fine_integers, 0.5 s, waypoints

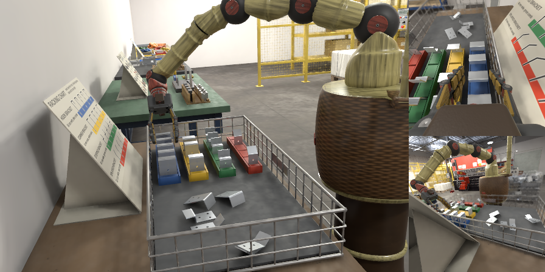R 725 112 118, -32 69 -65, 91 41 -2, 67. Base. Camera 264 1210 500, 26 -91 -31, -97 -25 -6
72460,11238,11761,-12889,-19682,-5675,6654,0,0,0

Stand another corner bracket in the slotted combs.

62763,18703,14660,-14402,-21884,1902,6352,2,5,6
